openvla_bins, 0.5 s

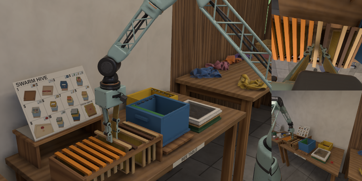R -110 210 1445, 0 94 33, 68 -25 69, 19. Base. Camera 874, -1 -94 -34

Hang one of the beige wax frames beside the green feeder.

129 45 100 128 128 128 0 128 128 128
